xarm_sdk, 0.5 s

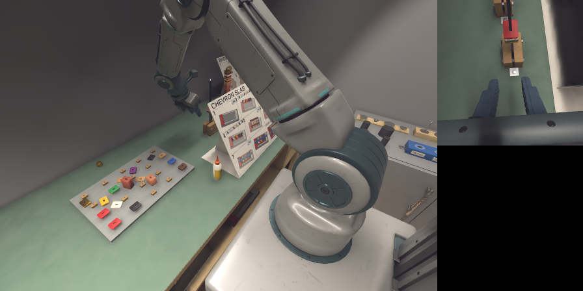R 604 -242 149, 0 -54 -84, -100 0 0, 31. Base. Camera 82 300 562, 46 -63 -62, -80 -60 1
arm.set_servo_cartesian([604.1, -242.3, 149.3, -179.8, -32.5, -90.4])
arm.set_gripper_position(238)
base.move(0.0, 0.0, 0.0)

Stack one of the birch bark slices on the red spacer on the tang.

arm.set_servo_cartesian([619.6, -125.3, 116.5, -180.0, -32.3, -89.0])
